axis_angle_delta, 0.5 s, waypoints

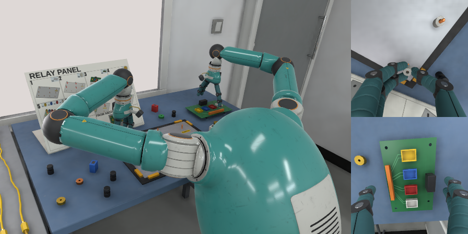R 549 -304 77, 1 1 -100, 100 -1 1, 126, tips 0 -76 146, 12 75 147, -12 74 147. L 472 210 45, 1 0 -100, -50 87 0, 4, tips 0 10 145, 12 -12 146, -12 -10 146. Base. Camera -380 619 623, 70 -54 -46, -58 -81 8

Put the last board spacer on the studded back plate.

right position: 0.0 0.0 0.0; thumb: 0.0 0.1 0.0; index: 0.0 -0.1 0.0; middle: 0.0 -0.1 0.0
left position: 0.0 0.0 -1.2; rotation: -0.61 -0.74 -0.28 0.1; gripper: 0.0; thumb: 0.0 -1.1 -0.5; index: 0.0 0.8 -0.4; middle: 0.0 0.8 -0.3
base: 0.0 0.0 0.0
